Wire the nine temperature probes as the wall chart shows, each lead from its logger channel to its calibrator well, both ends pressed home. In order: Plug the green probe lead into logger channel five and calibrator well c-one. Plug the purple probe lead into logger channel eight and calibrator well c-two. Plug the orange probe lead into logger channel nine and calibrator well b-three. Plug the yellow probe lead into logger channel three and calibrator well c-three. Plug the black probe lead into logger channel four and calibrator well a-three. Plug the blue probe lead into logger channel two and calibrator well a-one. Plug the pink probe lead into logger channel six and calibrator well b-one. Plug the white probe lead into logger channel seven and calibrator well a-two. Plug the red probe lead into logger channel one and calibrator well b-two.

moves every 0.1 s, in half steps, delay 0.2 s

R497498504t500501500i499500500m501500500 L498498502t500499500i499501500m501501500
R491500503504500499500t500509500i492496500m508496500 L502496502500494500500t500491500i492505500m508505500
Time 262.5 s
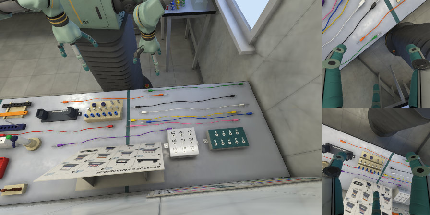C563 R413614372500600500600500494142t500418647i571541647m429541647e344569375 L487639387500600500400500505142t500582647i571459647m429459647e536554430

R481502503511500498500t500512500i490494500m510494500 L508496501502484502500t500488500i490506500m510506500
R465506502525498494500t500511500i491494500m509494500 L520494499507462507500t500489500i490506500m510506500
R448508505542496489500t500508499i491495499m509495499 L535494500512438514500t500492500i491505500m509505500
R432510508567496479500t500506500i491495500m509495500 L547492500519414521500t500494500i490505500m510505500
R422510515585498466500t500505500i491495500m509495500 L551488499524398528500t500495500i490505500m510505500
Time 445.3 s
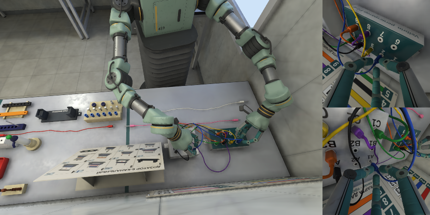C563 R536664283558579482576439477014t500486647i514508647m486508647e455624346 L599672296465579450546561564015t500515647i514492647m486492647e615622397

Rt500507497i490495495m510495495 Lt500496500i497502500m504502500
Rt500506497i490495495m510495495 Li499501502m501501502
Rt500514492i482490488m518490488 Lt500496501i497502501m503502501
Rt500508495i488494492m512494492 Lt500496500i496502500m504502500
Rt500501499i496499498m504498498 Lt500495500i495503500m503501500
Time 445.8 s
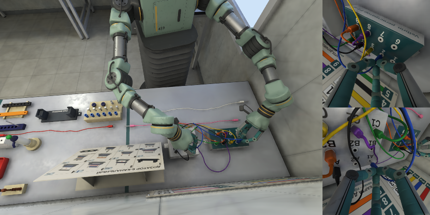C563 R537664283559579482576439477000t500493644i508503644m493503644e455624346 L599671296465579450546561564004t500509646i509495647m491495647e615622397

Rt500497502i501502501m500502501 Lt500494499i499501499m501500499
Lt500494499m500500499
Rt500498501 Lt500495497i493504496m507504496
Rt500504498i494497497m505497497 Lt500494496i489507495m510507495
Rt500513493i484491490m516491490 Lm510507495
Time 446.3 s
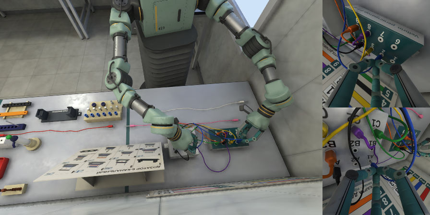C563 R537664283558579482576439477002t500491645i508504645m493504645e455624346 L599671296465579450546561564001t500505648i508494647m491494647e615622397

Rt500520487i476486481m524486480
Rt500516490i478489484m522488483
Rt500517489i476488482m524487481 Li491506494m509505495
Ri476488481
Lt500492496i490506494m510506495
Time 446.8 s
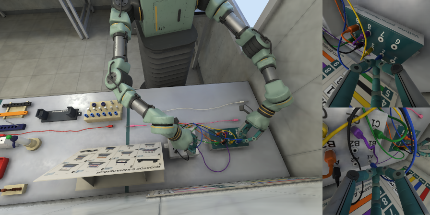C563 R537664283559579482576439477000t500494644i507502644m493503644e455624346 L599671296465579450546561564000t500506647i506496648m493496647e615622397

Lt500491495i489507493m511506493
Li488508493m512507493
Lt500490495i487508492m513508492
Lt500489494i486509491m514508491
Lt500488494i485509490m515509491
Lt500487493i484510489m516509490
Lt500487492i483511488m517510489
Lt500486491i482511487m518511487
Lt500485491i481512486m519511487
Lt500484491i480512485m520512486
Lt500484490i479513484m521512485
Lt500483490i478513484m522513484
Lt500482489i477514482m522513483
Lt500481488i476514481m523514482
Li475515480m524514481
Lt500480487i474515479m525515480
Lt500479486i473516478m526515478
Li473516477m527516478
Lt500478485i472517476m528516477
Lt500477485i471517475m528517476
Lt500477484m529517475
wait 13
R497500504 L497500504
R495506503 L499506504
R493516505 L501516506
R493522503 L501524506
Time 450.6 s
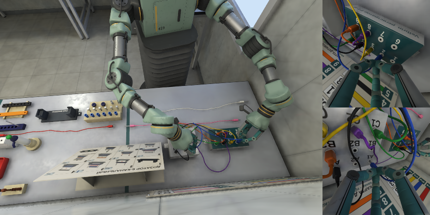C563 R537664283559579482576439477000t500494644i507502644m493503644e455624346 L599671296465579450546561564000t500504646i506496647m494496647e615622397

R493526503 L501530506t500478485
R494530501m524486480 L501536504
R496536501i476486481 L501542504
R496538501 L499542504
R496536501 L499546506
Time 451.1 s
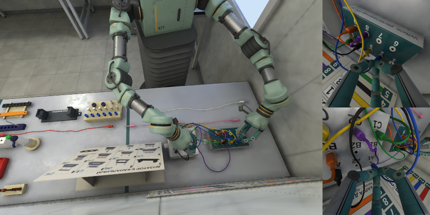C563 R536665283560578482575437477000t500496643i507505644m493505645e454626346 L599673297464578448545563563000t500503646i506495647m494495647e614624397

R496536501t500515490 L499552504i471519474
R496536501 L499558504
R496534501m525484480 L499558504
hold
R496530501503500505500
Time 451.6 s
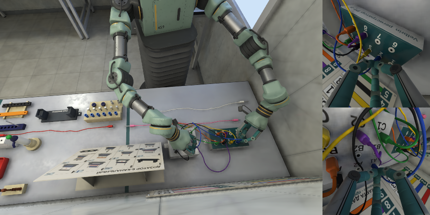C563 R536668283560578481574437478000t500497643i507506645m493506645e456628347 L599674297463576447544565562000t500501645i506493647m494493647e614625397

hold
hold
hold
hold
hold
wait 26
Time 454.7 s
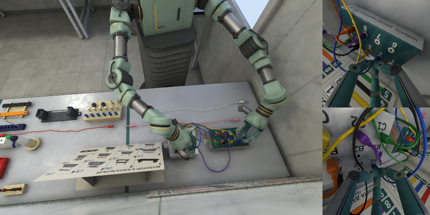C563 R536668283560577480574437478000t500498643i507507645m493507645e455628347 L599674297463576446544565562000t500501645i506492647m494492647e614626397

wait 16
R496526501 L498550502
R498510502502500502500t500510493i480486484m522485483 L497522504505500497500t500485489i474519479m525518479
R499492504500500500500t500498499i493493494m508493493 L497492504500500498500t500500497i490510491m510509491
R497478504t500485503i508502500m493502500 L499476506t500516501i507500498m493500498
R493466503500500500500t500482504i512506502m488506502 L500464510t500519502i513496500m487496500
R487444506i513508503m487507503 L503446521500502498500i514493501
R478428510499500504500i509505502m492505502 L501434529501504494500i510494501
R460420521501496518500i503502501 L501436531507512481500t500503500i504498500e511448494
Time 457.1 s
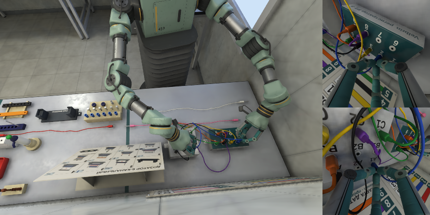C563 R536666282560577481574437477011t500486645i511506644m489506644e452627347 L599672296463576447545565562008t500513645i510494645m490494645e617625400

R442424531504492535500t500499500 L499446528516520466500m499499500
R421446543507488554500 L499458530522528453500
R408470553509486566500 L494468534526532446500
R400494560510486573500 L491478541526534442500
R400508564509486575500e507438495 L488488545526534442500
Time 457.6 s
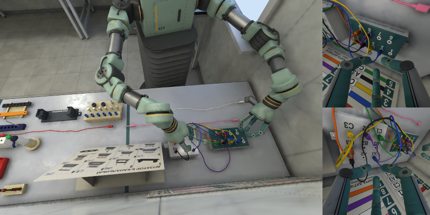C563 R526651287547587484585451479028t500478647i519511647m481511646e448615344 L600660303472585456561551560028t500522647i520489646m481489647e620613400

R402524564509484575500e511448496 L490500549528534442500
R404534565509484577500e517462497 L488510547528534442500
R406548563509484577500 L488520545529534440500
R410552562509486577500 L487522540527536440500
R413558560509486575500 L487526540526536442500
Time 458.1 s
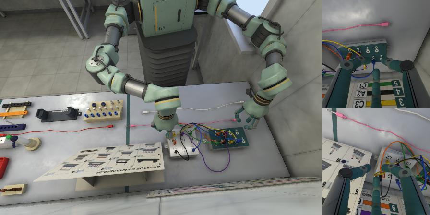C563 R503654301494600492599505489028t500478647i519511647m481511646e446601343 L599659313506598479589505546028t500522647i520489646m481489647e615604394

R415564558510486573500 L487532538528534442500
R418568553509486566500 L490534537528534442500
R423570546509488556500 L490536535526534442500
R433566537506494538500 L492538533524532445500
R447560527 L495540532520528453500
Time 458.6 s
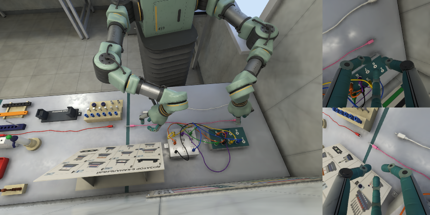C563 R482667314442581495582558501028t500478647i519511647m481511646e453599343 L598665322546589492588456517028t500522647i520489646m481489647e606603387

R462548518 L501550531516518468500
R476536510500500500500 L505556527509510481500
R489518506 L509550520
L510538512
R500498502 L507518507
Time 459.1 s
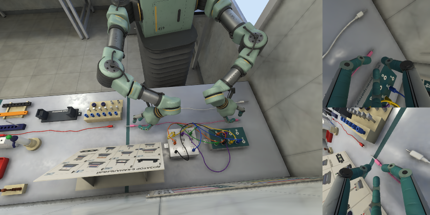C563 R470680319430571495571571505028t500478647i519511647m481511646e452607343 L598675328570571493570429493028t500522647i520489646m481489647e599609384

hold
L499498504
hold
hold
hold
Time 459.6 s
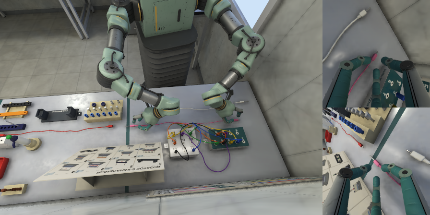C563 R470681319430571495571570505028t500478647i519511647m481511646e451608343 L600681329571570492570429492028t500522647i520489646m481489647e600612385

hold
R502498502 L502498502
hold
L502498502
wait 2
R488504500500496500500 L510506500500494500500
R474514500500494500500 L519516497500486502500
R460526499500494500500e464540506 L527528495500482502500
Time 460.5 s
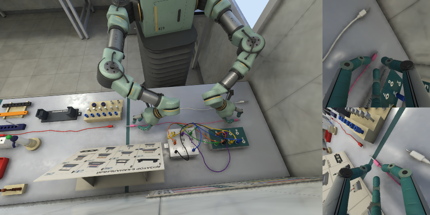C563 R470681319430571495571570505028t500478647i519511647m481511646e451608343 L600681329571570493570429492028t500522647i520489646m481489647e600613385

R458532499500494500500 L527532495498484502500
R464530500 L525532496498490500500
R476526500 L518526501
R487518502 L512518502
R493512503t500503500i497498500m503498500 L508512503t500497500i497501501m502501500
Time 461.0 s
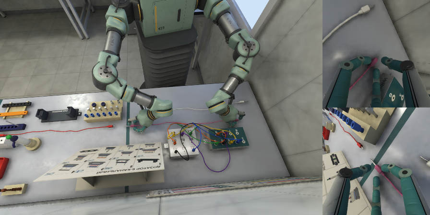C563 R462688318430571492570570508028t500478647i519511647m481511646e444614344 L606688328571571500571429500028t500522647i520489646m481489647e597618384

R495508503t500507497i493496497m507496497 L506508503t500497499i497501499m505502498
Rt500513494i485492493m515492493 L501508504t500490496i489505496m512506495
R498506502t500519491i478489487m522489487 Lt500484492i481508490m520510489
Rt500519490i477488485m522488485 Lt500479489i476512484m525513483
Rt500513493i478490485m522490486 Lt500485492m522510485
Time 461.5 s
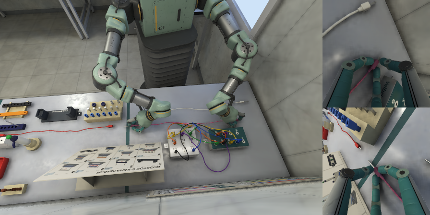C563 R461690318430571492570570508010t500487643i512505643m488505643e443617345 L607690328571571500571429500013t500516644i514495644m488494644e597620385

Rt500511494i478491485 Lt500490495i479508486
Ri478492485 Lt500492496i478507486
R502498502m522492485 L500500502t500493496
hold
hold
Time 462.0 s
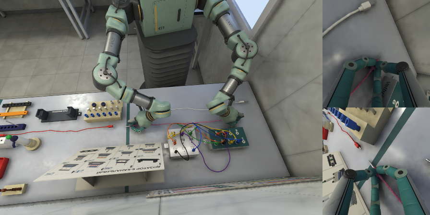C563 R461690318430571492570571508004t500493641i511502643m489502643e443617345 L607690328571571500571429501003t500507640i512498643m490498642e597620385

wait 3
Ri477493485m523493485 Li477506485m522507485
R502496502 L499498504
R504488503 L497490504
R508474503 L495476505
R516454503t500508495 L489454504m523507485
R524436500t500507496i476492484m523493484 L485436505498496502500t500494497
R537416496498502489500 L483428505486484508500
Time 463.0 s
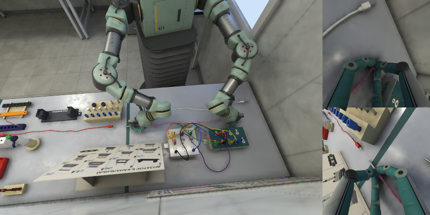C563 R461689318430571492570571508003t500495640i511503643m489503643e443616344 L607689328571571500571429500003t500506640i512497643m490498642e597619385

R550400492498506477500i476493484m524493484 L485426505475470514500i476506485
R566388485497510459500e482438499 L487430506464458518500i476505485m523506484
R579384479495512446500 L487434504458452521500
R588386471495514436500 L487438504455450523500
R595392468495516434500i475493484 L487438504455448525500
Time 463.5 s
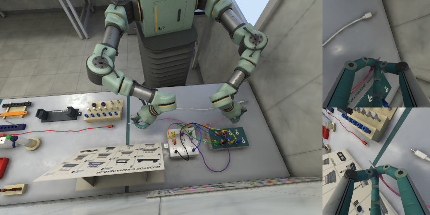C563 R470671316439579493579562505003t500495640i511503643m489503643e443601343 L603675328566575501574435520003t500506640i512497643m490497643e601608385

R602400463495516434500 L489438502455448525500m524506484
R608408462493516434500 L492438501455448525500t500495497
R615416459493514434500i475493483 L490438496453448524500
R617426457493514434500m525494483 L493438493453448524500i475505484
R621440456493514434500 L493440485455448525500
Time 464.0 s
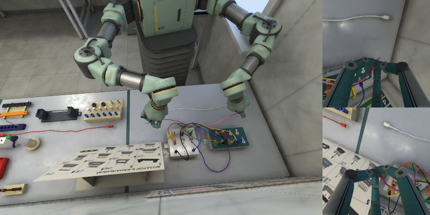C563 R493649309483598494598516493003t500495640i511503643m489503643e440594344 L600662328551586496566464566003t500506640i512497643m490497643e608596389

R626458455494516432500t500506497 L496446479455448523500
R625494457494516432500i474493483 L497452469455448523500t500496498
R617534459493516434500 L499462461455448523500m525506483
R589574469493514444500 L500476453453448524500
R561598478495510457500t500505497i474493482 L501494449453448524500
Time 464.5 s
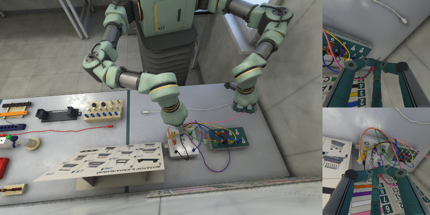C563 R522637298533594488592465482002t500495641i511503643m490504643e446600343 L599650324540590482535503594003t500506640i512497643m490497643e613589393

R532600489497506473500 L502514454453448524500i474505483
R517590497 L503528460454450522500
R506566501 L503544470454450522500
R501546504i473494482 L502550478454450522500t500497498
R499524504 L500558486457452523500
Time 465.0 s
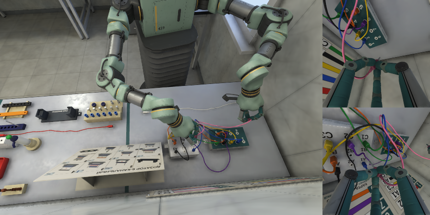C563 R537655292558579483576439477002t500495641i511503643m490504643e448621345 L599650312533588465492539592003t500506641i512497643m490497643e615592394

Rt500504498 L500562490462458520500
Rm526494482 L499568494473472514500t500497499m525506482
Ri473493481 L499568496485484507500
L500556498m526506482
L500542500t500490494i477510485m522510485
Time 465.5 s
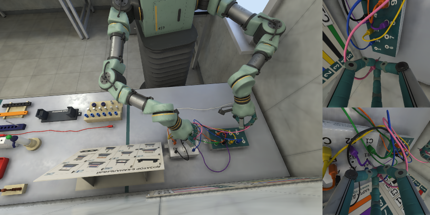C563 R537662292558579482576439477003t500495641i511503643m489504643e448625346 L599662308535580452458559569003t500506640i512497643m490497643e617603395

L500522502t500489494
Lm523510485
Rt500503498
Ri472494481 Li476510485m524510484
Li476510484
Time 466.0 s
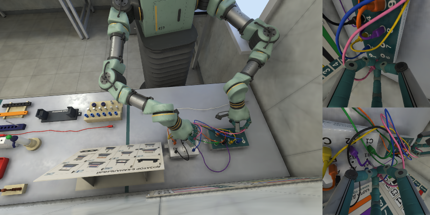C563 R537662292558579482576439477003t500495641i511503643m490504643e448625346 L600673307535579450454561564002t500505641i512497643m490497643e616610395

Rt500503499 Lt500489494m524511483
R498484502 Li475510483
R496472501i472494480m527494481
R490468500 Lt500489493
R484474497 Lm525511483
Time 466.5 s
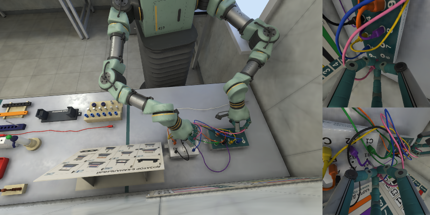C563 R537661292558579482576439477003t500494641i511503643m489504643e448625346 L599672307535579450454561564002t500505641i512498644m490498644e616610395

R478486496
R481498495
R486512498t500502499
R496524501i471494480
R499526504
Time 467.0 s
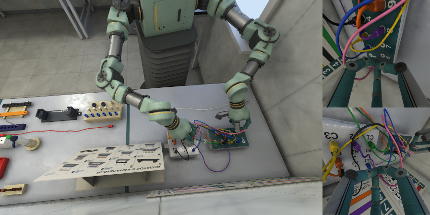C563 R534657291558579482576439477003t500494641i511503643m490504643e445623346 L599672307535579450454561564002t500505641i512498644m490498644e616609395

R503524505
R501516504
R503512505
R507504505
R515500509
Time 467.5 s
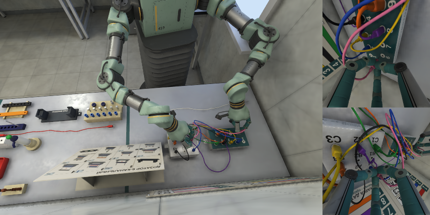C563 R533663291558579482576439477003t500494641i511503643m489504643e445626347 L599672307535579450454561564002t500504641i512498644m490498644e616609395

R521496510
R522496512
R521496510t500501500
R521496510
R521496510
